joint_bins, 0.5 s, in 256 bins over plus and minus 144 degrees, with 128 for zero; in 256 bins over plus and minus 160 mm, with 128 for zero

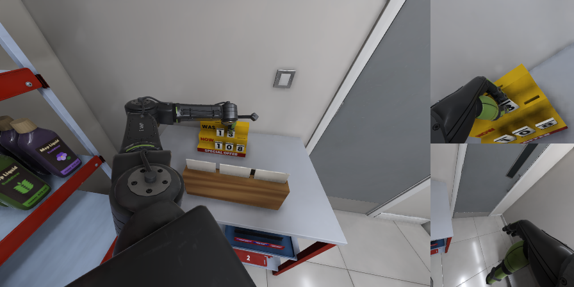R joints 145 51 -94 100 -77 98 -130, 406 -228 500, 0 0 -100, 100 0 0, 96, tips 15 -12 123, 21 106 124, 4 106 125, -13 107 122, -28 104 102. L joints 73 83 -81 104 40 -71 83, 473 541 129, 11 12 -99, -63 -76 -16, 2, tips 14 -38 125, 25 -54 126, 6 -56 126, -10 -43 56, -22 -42 51. Torso joints 452. Base. Head 57 41. Camera 68 72 579, 41 63 -66, 84 -55 0

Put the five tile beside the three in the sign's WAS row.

128 128 128 128 128 128 128 255 128 128 128 128 128 128 128 128 128 128 128 128 128 128 128 128 128 128 128 128 128 128 26 128 131 128 128 124 128 128 126 128 128 129 130 127 127 130 128 128 128 128 128 128
